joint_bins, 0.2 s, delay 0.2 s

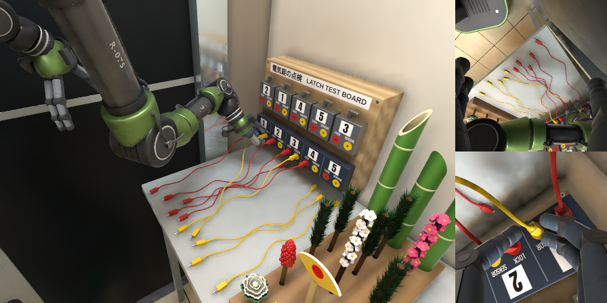R joints 26 9 83 -39 -89 -13, 505 -564 897, 42 -62 -67, 90 17 41, 20, tips 0 -19 145, 12 18 147, -12 18 147. L joints -60 -2 140 -25 -94 -144, 309 -91 1113, 8 -21 -97, 96 -26 14, 126, tips 0 75 145, 12 -74 147, -12 -74 147. Torso joints 727. Base. Camera -282 -404 1370, 83 -4 -56, -5 -100 0

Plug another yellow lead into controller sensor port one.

126 124 135 128 124 127 42 128 127 128 128 129 128 128 128 128 128 128 128 128 128 128 255 128 128 128 128 128 128 128 128 128 128 128 128 128
